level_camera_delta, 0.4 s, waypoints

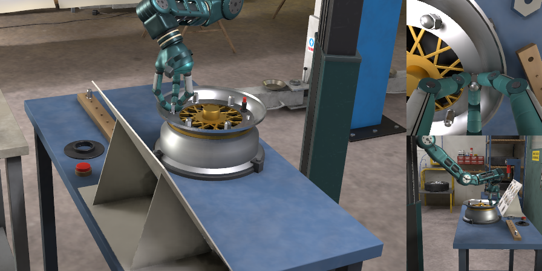R -45 681 1574, 0 100 0, -81 0 59, 13, tips 0 -14 153, 12 7 152, -14 8 153. Base. Camera 813, 2 44 90, 100 -4 0

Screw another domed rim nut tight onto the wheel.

R500500501501608500487t500518489i478488484m522487484 B500500500
